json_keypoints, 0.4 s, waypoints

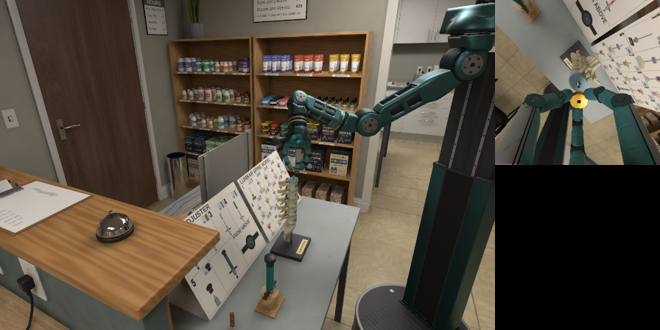R 576 -204 357, 0 0 -100, -48 -88 0, 22, tips 0 -17 152, 18 10 152, -17 10 152. Base. Camera 1144 652 780, -37 -85 -37, -91 40 -3
{"arm": {"points": [576.3, -204.1, 477.0, 585.8, -185.7, 356.9, 565.9, -222.3, 357.0], "thumb": [0.0, -17.3, 152.4], "index": [17.7, 10.2, 151.9], "middle": [-16.9, 9.8, 152.0]}, "base": [0.0, 0.0, 0.000]}

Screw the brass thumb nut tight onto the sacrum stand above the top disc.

{"arm": {"points": [588.4, -203.8, 465.7, 594.7, -191.5, 345.7, 581.4, -215.9, 345.7], "thumb": [0.0, -9.1, 148.2], "index": [7.2, 4.5, 146.8], "middle": [-6.5, 4.1, 147.0]}, "base": [0.8, 0.0, 0.000]}
